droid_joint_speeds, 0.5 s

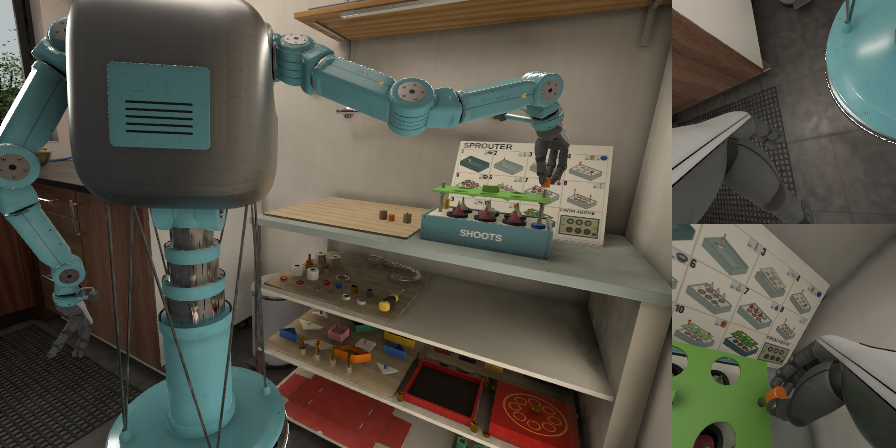R joints -43 48 104 53 55 -70 -21, -32 -852 940, 1 -1 -100, 38 -93 1, 11, tips 13 33 124, 24 58 125, 6 59 125. L joints -17 27 -38 58 -10 -25 49, 28 340 444, -54 17 -83, -84 -1 54, 96, tips 15 12 123, 21 -106 124, 4 -106 125. Torso joints 293. Base. Camera -840 -263 1007, 97 -9 -23, -9 -100 4

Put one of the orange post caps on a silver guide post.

[0.04, -0.01, -0.02, -0.03, 0.02, 0.03, -0.05, 1.00, 0.000, 0.000, 0.000, 0.000, 0.000, 0.000, 0.000, 0.000, 0.000, 0.00, 0.00, 0.00, 0.00, 0.00, 0.00, 0.00, 0.00, 0.000, 0.000, 0.000, 0.000, 0.000, 0.000, 0.000, 0.000, 0.000, 0.000, 0.000, 0.000, 0.000]
